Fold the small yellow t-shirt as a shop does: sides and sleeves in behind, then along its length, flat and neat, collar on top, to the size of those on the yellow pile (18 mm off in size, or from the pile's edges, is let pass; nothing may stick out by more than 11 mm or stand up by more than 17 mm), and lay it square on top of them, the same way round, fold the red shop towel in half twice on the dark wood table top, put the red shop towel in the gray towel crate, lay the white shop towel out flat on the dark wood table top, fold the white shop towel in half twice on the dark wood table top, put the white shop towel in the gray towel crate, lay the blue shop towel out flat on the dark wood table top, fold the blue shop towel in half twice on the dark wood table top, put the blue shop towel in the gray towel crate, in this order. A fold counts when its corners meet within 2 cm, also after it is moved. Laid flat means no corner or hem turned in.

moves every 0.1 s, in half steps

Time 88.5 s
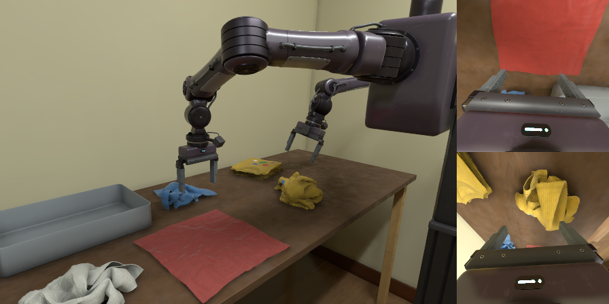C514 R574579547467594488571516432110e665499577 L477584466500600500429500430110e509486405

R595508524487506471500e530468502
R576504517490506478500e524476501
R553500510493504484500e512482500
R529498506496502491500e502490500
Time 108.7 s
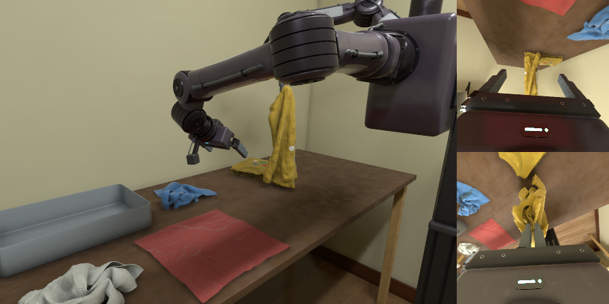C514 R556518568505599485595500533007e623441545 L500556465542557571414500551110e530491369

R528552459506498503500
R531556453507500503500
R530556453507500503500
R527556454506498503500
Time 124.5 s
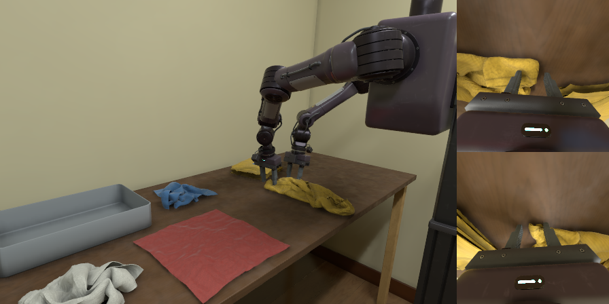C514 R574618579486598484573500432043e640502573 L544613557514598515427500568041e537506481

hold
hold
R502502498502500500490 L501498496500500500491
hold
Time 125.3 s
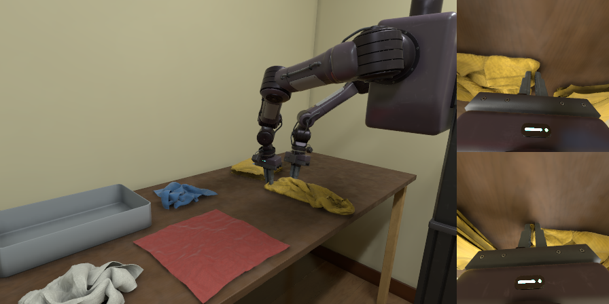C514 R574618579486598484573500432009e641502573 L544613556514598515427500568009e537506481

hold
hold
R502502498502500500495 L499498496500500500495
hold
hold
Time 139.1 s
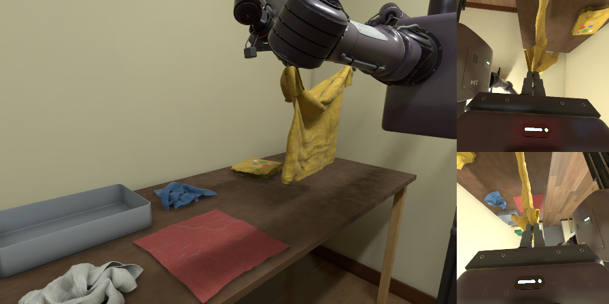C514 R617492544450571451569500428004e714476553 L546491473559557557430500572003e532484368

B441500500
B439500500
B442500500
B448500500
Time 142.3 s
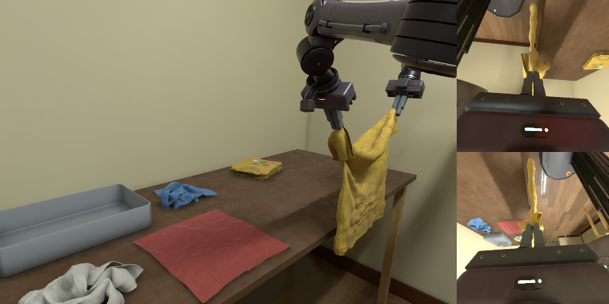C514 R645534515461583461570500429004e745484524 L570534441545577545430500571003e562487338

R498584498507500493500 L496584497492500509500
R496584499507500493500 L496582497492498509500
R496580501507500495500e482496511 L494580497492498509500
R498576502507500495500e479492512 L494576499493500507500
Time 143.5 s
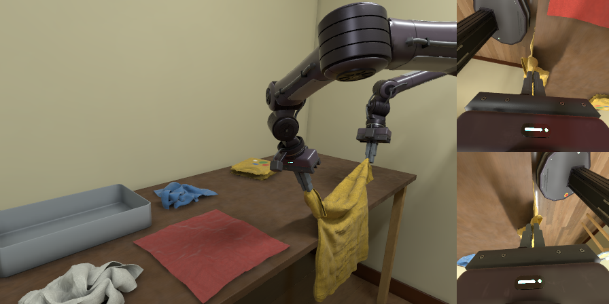C514 R632580526481590461570485430004e715482538 L556579452542588523431515571003e547489365

R446544549496500489500 L448544549486500499500
R454532540498500491500 L455534542488500498500
R468520530499500494500e427504498 L468522530492500498500
R485508515501500496500 L485508513
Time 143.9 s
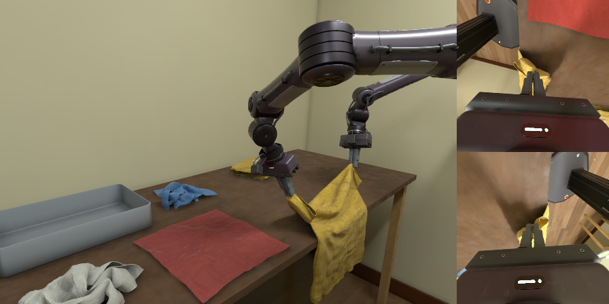C514 R622587535487591460569479431004e696484539 L547587461544588516431521569003e544491385

hold
hold
hold
hold
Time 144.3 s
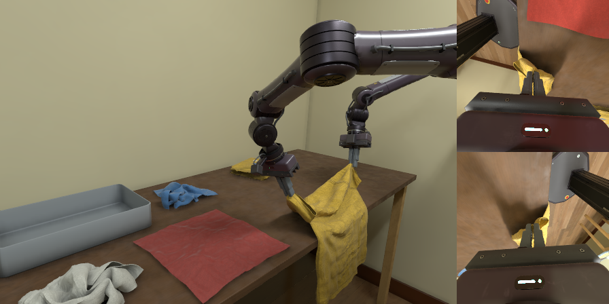C514 R622586535487591460569480431004e694484539 L547586460543589516431521569003e544491385

hold
hold
L502498498
hold
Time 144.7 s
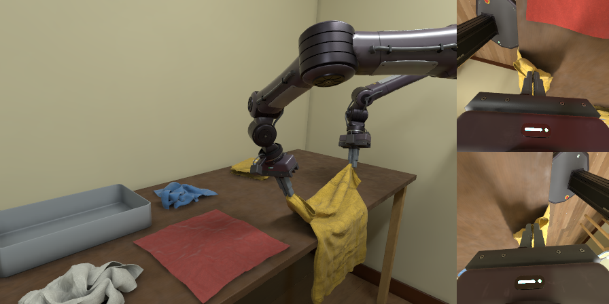C514 R622586535487591460569479431004e694484539 L547586460543589516431521569003e544491386

hold
hold
hold
hold
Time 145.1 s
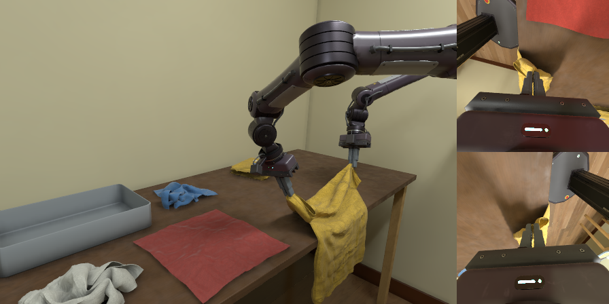C514 R622586535487591460569479431004e694484539 L547586460543589516431521569003e544491386

hold
hold
hold
hold
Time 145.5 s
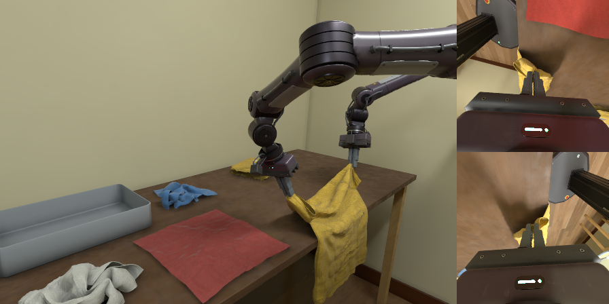C514 R622586535487591460569479431004e694484539 L547586460543589516431521569003e544491386

hold
hold
hold
hold
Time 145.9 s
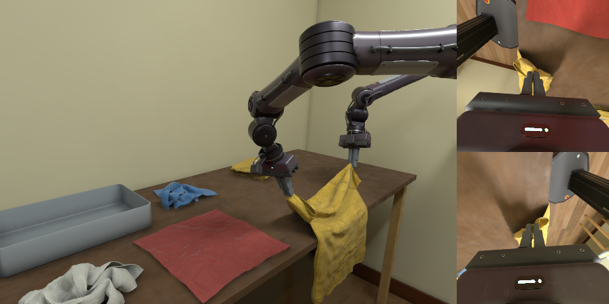C514 R622586535487591460569479431004e694484539 L547586460543589516431521569003e544491386

hold
hold
hold
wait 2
R502492500 L498492498
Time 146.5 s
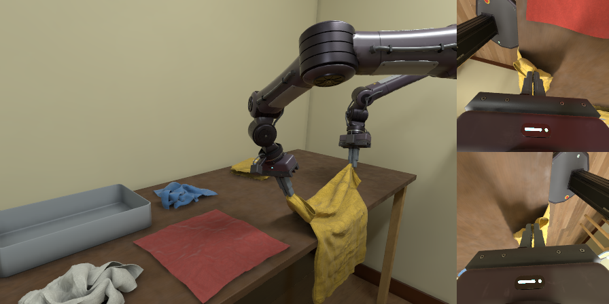C514 R622586535487591460569479431004e694484539 L547586460543589516431521569003e544491386

R503486505 L494486499
R502478511 L490478498
R501472515 L488472500e500484512
R501470515 L486470499e500482512
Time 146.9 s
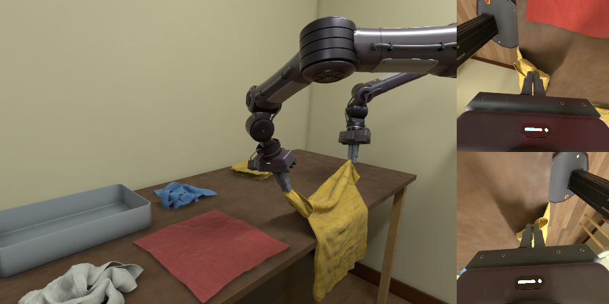C514 R622582537487591460569479431004e694482539 L544582460543589516431521569003e544489386

R502470513 L488470500e500484512
R502476511 L490476498
R503482507 L494482499
R502490502 L498490498
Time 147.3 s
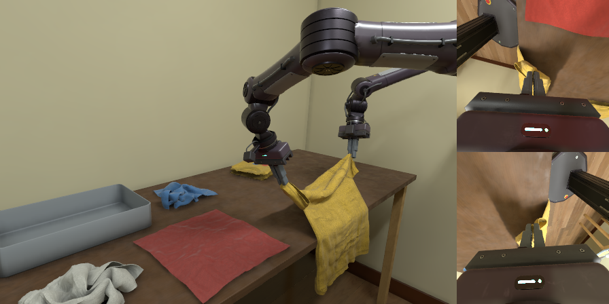C514 R622577540487591460569479431004e695480539 L542577461543589516431521569003e544486386

hold
hold
hold
hold
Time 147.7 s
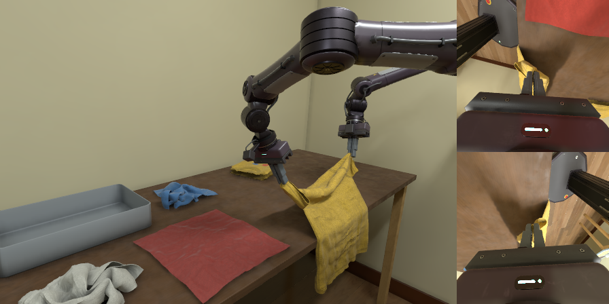C514 R622577540487591460569479431004e695479539 L542577460543589516431521569003e544486386

L502498498 B504500500
R502498498 B511500500
B519500500
B527500500
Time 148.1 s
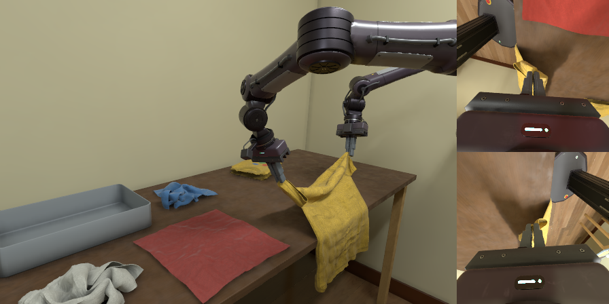C514 R620577542487591460569480431004e691480542 L539576463543589517431521569003e541486389

B533500500
B538500500
B541500500
B543500499
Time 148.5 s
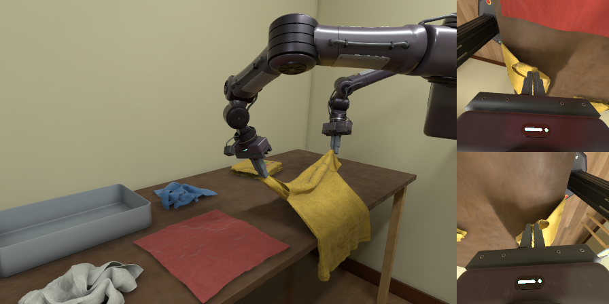C514 R608577555487591460569479431004e680480553 L527577475543589516431521569003e530486401

B543500499
B542500500
B540500500
B536500500
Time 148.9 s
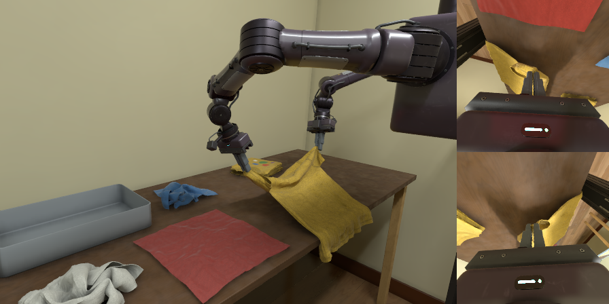C514 R595577568487591460569479431004e668479566 L514577489543589516431521569003e517486414

B531500500
B525500500
B518500500
B510500500
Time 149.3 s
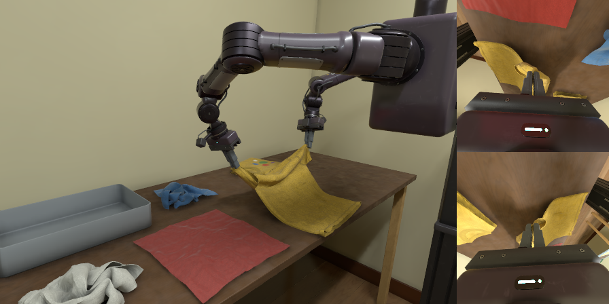C514 R587577576487591460569479431004e660479575 L506577497543589516431521569003e509486422

hold
hold
hold
hold
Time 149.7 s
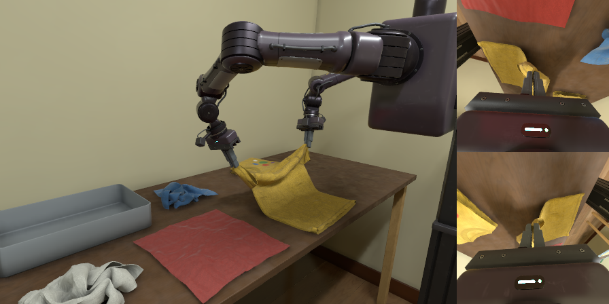C514 R587577576487591460569480430004e659479575 L506577497543589516431521570003e508486422

hold
hold
hold
hold
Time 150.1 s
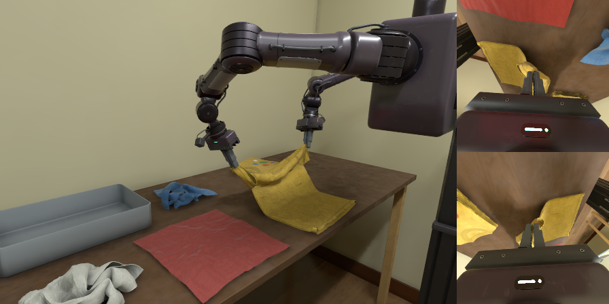C514 R586577577487591460569479431004e659479575 L506577497543589516431521570003e509486423

hold
hold
hold
hold
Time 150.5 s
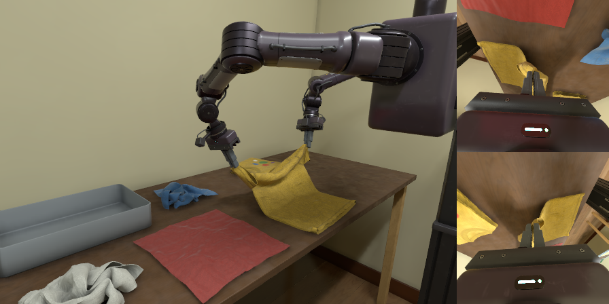C514 R586577577487591460569479430004e659479575 L506577497543589516431521569003e508486423

hold
hold
hold
hold
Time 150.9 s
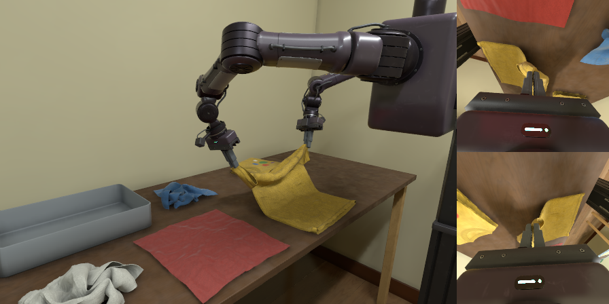C514 R586577577487591460569479430004e659479575 L506577497543589516431521569003e508486423

hold
hold
hold
hold
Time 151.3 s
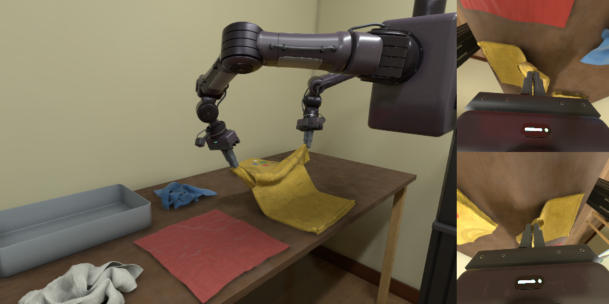C514 R586577577487591460569479430004e659479575 L506577497543589516431521569003e508486423

hold
hold
hold
hold
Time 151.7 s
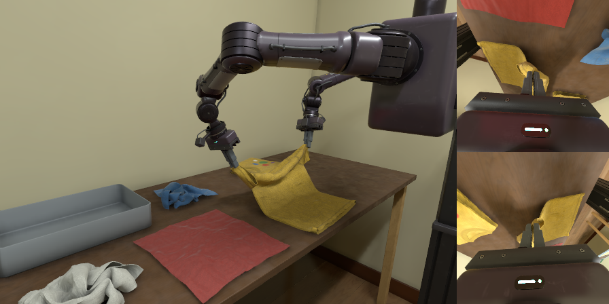C514 R586577577487591460569479430004e659479575 L506577497543589516431521569003e508486423

hold
R500500498
R493500503 L498500500
R484502507500498500500 L492502498498498502500
R475506512502494498500 L486508497497496504500
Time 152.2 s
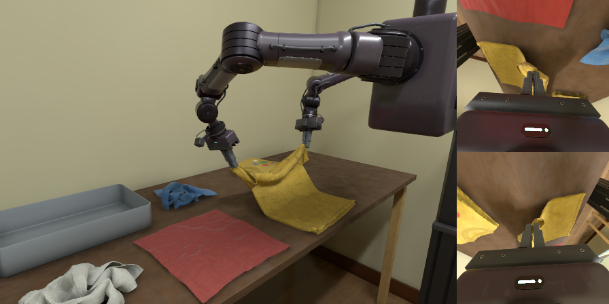C514 R584577578487591460569479431004e656480575 L505577497543589516431521569003e508486424

R471510513502494498500 L482512497497496504500
R471514513502494498500 L483514495498496502500
R473518511502494498500 L487516495497496504500
R476518508502496498500 L491518492497496504500
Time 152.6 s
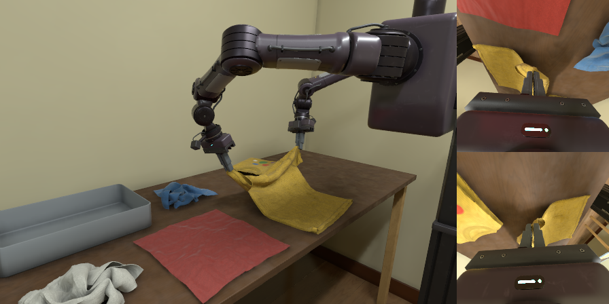C514 R578581581490591461572479434004e645482573 L501581497540590516428521566003e508487425

R481520504502496498500 L494520491498494502500
R483526505502494500500 L494526489500494502500
R483532503502494500500 L496532489500496502500
R487534502500496500500e458538484 L500534488500496500500
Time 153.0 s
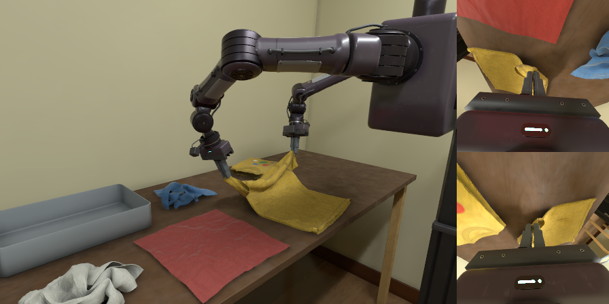C514 R573587582492592461575480437004e637486571 L499587495539591516425521563003e508490425

R496534499500498500500 L504534491
R503534494 L506532489500498500500
R508532491 L510532490
R514532489 L513532486
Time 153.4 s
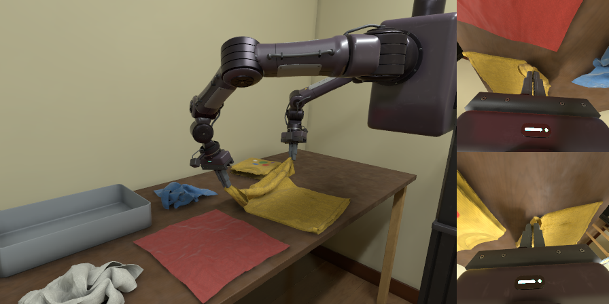C514 R572594582493592461575480437004e634492570 L500595493539591517425521562003e509494424

R519532487 L515530485
R517526487 L515524487
R514518489 L510518492
R512508492 L507508495
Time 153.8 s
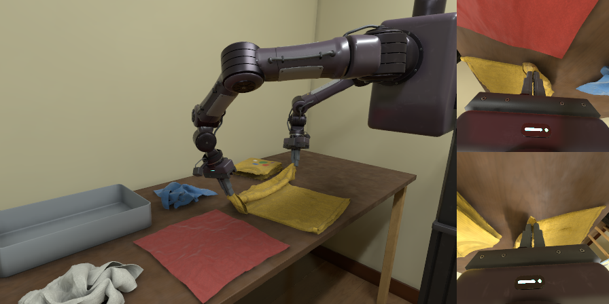C514 R575600579493592462575480437004e637495571 L502601490539591517425521562003e509496423

hold
R502498498 L502498498
hold
hold
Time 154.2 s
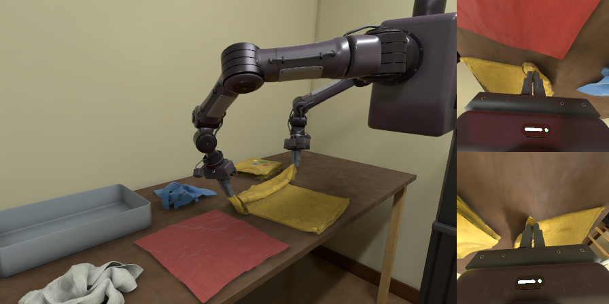C514 R575601579493592461575480437004e637495571 L502601490539591517425521562003e509497423

hold
hold
R502504498 L502504498
R502512498 L502510500
R502518500 L502518500502500502500
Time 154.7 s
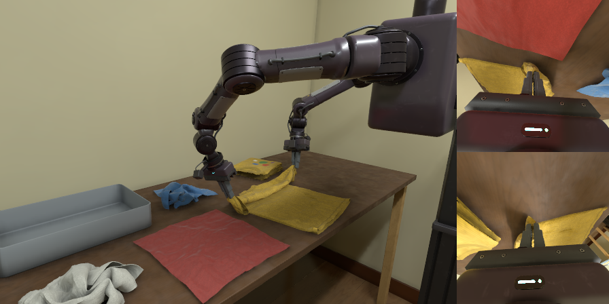C514 R575603579493592461575480437004e636496570 L502603491539591517425520562003e509497423

R502522500502498502500 L500524500
R500524502 L498524502502500502500
R498524502504500503500 L497522504502500502500
R498522502 L497522504502500502500
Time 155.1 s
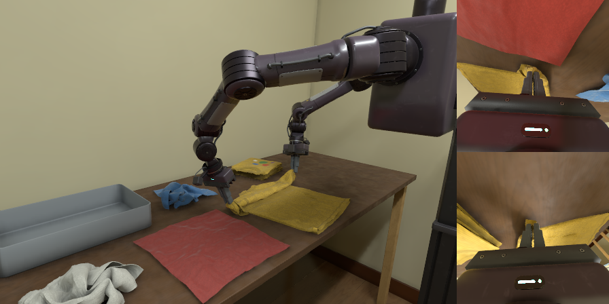C514 R574608580492593463576482437004e635499569 L501608491537591518424519563003e509500425

R497520504504500503500 L497520504501500504500
R495520507 L495520505501500504500
R490520508504500501500 L493518507501500506500
R488518510506498501500 L490518510
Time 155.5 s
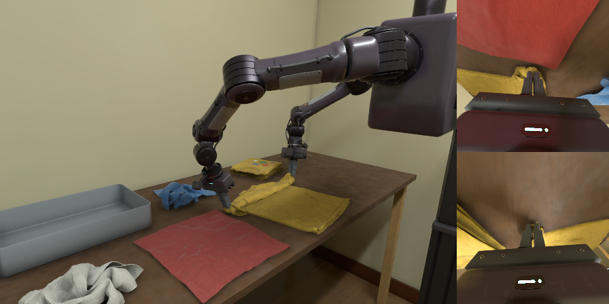C514 R572613582491593465576484437004e632503567 L499613493534592519424515563003e510503427

R488516512506498501500 L490516510499498506500
R485510513506498503500 L490510510501498506500
R486504511506498503500 L488504512503498507500
R486502511505500505500 L486502511503500505500
